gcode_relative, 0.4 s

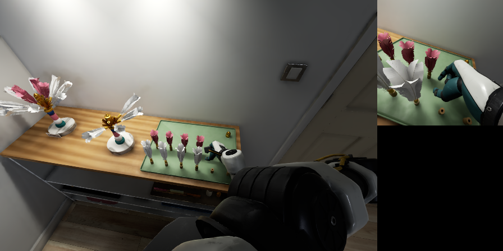R 288 -447 880, 39 18 -90, 55 -83 7, 13, tips 15 27 124, 15 67 126, 6 43 74, -10 41 65, -22 39 60. Base. Head -46 46. Camera 45 -64 1551, 49 -50 -72, -72 -70 0

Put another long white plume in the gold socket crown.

G91 G1 X-17.1 Y44.6 Z8.3 A6.8 B-4.2 C-5.9 S12.7
